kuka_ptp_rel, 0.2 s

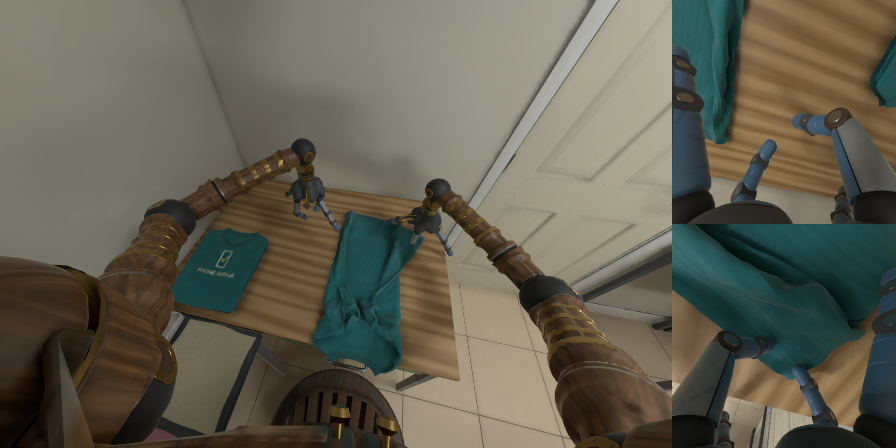R joints 37 56 -77 78 54 -93 61, 765 -222 800, 0 0 -100, 90 -43 0, 44, tips 0 -32 179, 146 0 158, 0 32 179, -146 0 157. L joints 44 68 -83 92 68 -97 14, 732 238 918, 0 0 -100, -86 51 0, 40, tips 0 30 179, 145 0 159, 0 -30 179, -145 0 159. Torso joints 354. Base. Head 11 49. Camera 115 15 1595, 64 12 -76, 18 -98 0

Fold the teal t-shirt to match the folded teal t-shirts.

R: GRIP(35.9)
R: SET_thumb({thumb_x 0.0, thumb_y 3.7, thumb_z 0.0})
R: SET_middle({middle_x 0.0, middle_y -4.4, middle_z -0.2})
